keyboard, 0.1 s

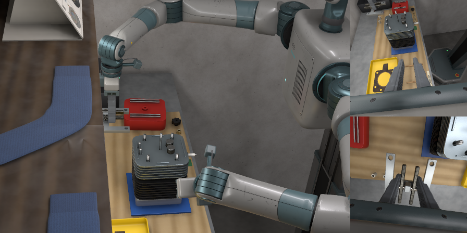R -142 1162 1619, 0 100 0, 9 0 -100, 42. L 116 1068 1163, -11 71 70, 99 0 15, 24. Base. Camera 1394, 4 58 81, 100 -6 0

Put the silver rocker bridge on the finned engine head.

R> d14 r14 s12 q1 x10
